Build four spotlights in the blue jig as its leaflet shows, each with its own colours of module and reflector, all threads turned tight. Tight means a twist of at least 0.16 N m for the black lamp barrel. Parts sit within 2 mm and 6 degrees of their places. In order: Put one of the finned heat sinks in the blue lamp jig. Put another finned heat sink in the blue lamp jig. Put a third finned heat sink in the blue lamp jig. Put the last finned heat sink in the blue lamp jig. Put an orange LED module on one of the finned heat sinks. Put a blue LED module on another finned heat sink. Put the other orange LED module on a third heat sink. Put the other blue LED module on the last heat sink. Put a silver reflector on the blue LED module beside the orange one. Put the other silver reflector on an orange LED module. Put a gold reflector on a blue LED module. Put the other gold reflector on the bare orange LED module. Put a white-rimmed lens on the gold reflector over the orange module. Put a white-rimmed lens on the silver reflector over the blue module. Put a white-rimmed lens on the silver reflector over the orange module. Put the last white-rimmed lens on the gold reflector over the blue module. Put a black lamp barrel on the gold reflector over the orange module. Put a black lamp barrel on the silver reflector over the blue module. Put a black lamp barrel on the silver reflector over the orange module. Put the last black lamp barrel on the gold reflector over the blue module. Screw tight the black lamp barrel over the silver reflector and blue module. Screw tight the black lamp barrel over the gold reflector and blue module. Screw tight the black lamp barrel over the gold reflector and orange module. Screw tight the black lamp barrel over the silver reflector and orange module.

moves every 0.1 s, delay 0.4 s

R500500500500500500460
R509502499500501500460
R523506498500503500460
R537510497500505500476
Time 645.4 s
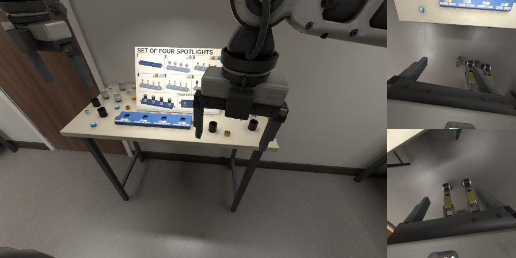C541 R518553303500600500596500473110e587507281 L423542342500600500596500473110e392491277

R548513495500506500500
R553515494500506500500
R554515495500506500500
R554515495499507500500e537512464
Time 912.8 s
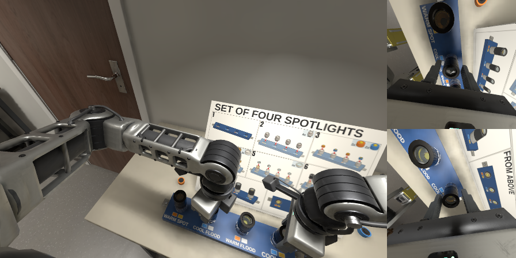C541 R556609277499600500556500583046e621535251 L513609291500600500565500576048e445557316

R500500500500522499500 L500500500500522500500e501490504
R500500500500543499500 L500500500500543500500
R500500500500554500500e501504498 L500500500500554500500
R501500500500556500500 L500500500500556500500
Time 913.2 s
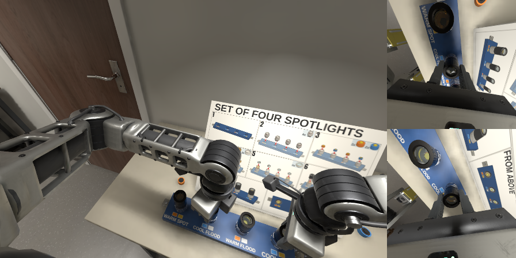C541 R555609277499600500557500582035e621535251 L513609291500600500566500575035e445556316

R500500501500556500500 L500500500500556500500
R500500501500552500500 L500500500500552500500
R500500500500533500500 L500500500500533500500
R500500500500513500500
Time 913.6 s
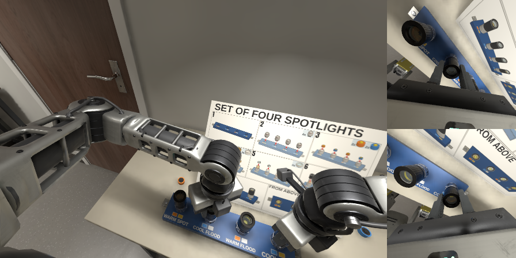C541 R555609276500600500594500534035e621537251 L513609291500600500597500523035e446552318

hold
hold
R500500500500522500500 L500500500500523500500e502492502
R500500500500545500500 L500500500500546500500
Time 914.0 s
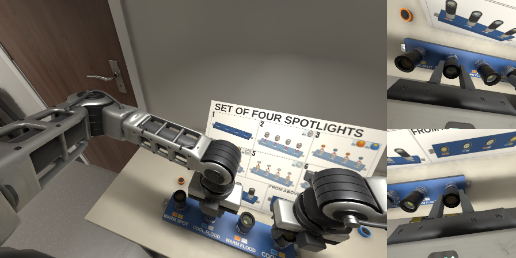C541 R555609276500600500597500476035e621540250 L513609291500600500593500464035e446548319

R500500501500555500500 L500500500500555500500
R500500501500556500500 L500500500500555500500
R500500501501556500500e501505497 L500500500500556500500e504487502
R500500500501556500500 L500500500500556500500
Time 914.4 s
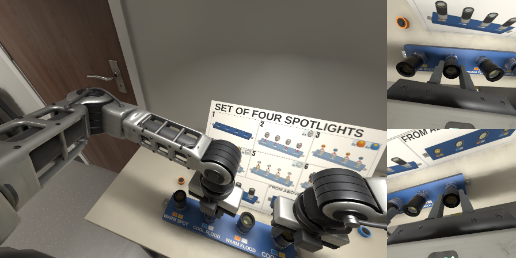C541 R555609276500600500589500455035e621540250 L513609291500600500583500444035e447547319

R500500501501556500500 L499500500500556500500
R500499501501556500500 L499500500500556500500
R500499501500556500500 L499500500501556500500
R500500501500555500500e500505497 L500500500501556500500e505488501
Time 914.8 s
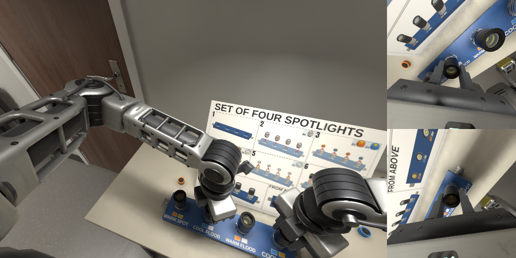C541 R556609276500600499528499404035e621543248 L513609291500600500516499401035e448542320

R500500501501555500500 L500500501500556501500
R500500501501556499500 L500500501500555501500
R500500501501556499500 L500500501501555500500
R500500501500556500500 L500500501501556499500
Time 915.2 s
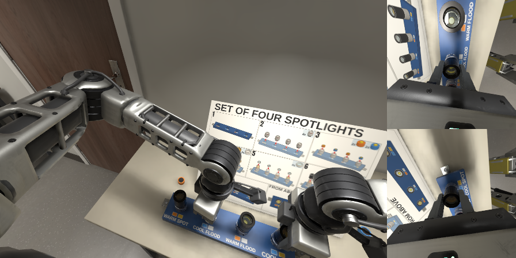C541 R555609276500600499449499414035e621547247 L513609291501600500439500421035e449538321

R501500501501556500500e500505497 L500500501500556500500e503489499
R500500501501556500500 L500500501500556500500
R500499501500556499500 L500500501501556500500
R500499501500556499500 L500499501501556499500
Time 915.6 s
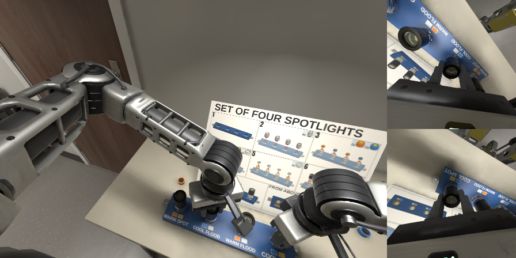C541 R555609276500600499403500478035e620550245 L513609291500600500401500489035e451534321

R501500501500556500500 L500499501500556499500
R501500501501556500500 L500499501500556500500e504491499
R501500501501556500500e498506496 L501500501501556500500
R500500501500552499500 L501500500501552500500
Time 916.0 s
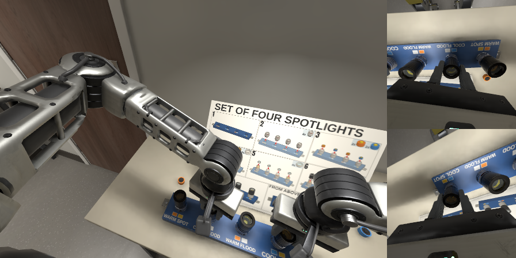C541 R555609276500600499417500556035e620553244 L513609291500600500424500566035e452530321

R500500501500533499500 L500500500500533499500
R500500501500512500513 L500499500500513499513
R501500501501502500500
hold
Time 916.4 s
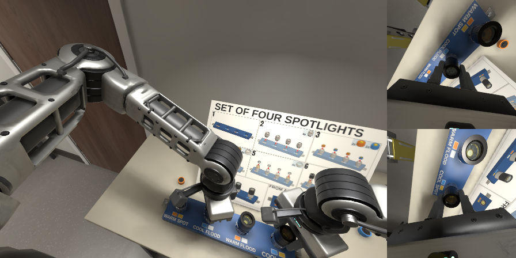C541 R555609276499600500484500599035e619557242 L513609291499600500496500600035e453527321

L500500500
R499500499500496500500 L500501500500496500500
R499500499500477500500 L500501500500477500500
R500500500500456500500 L500500500500456500500
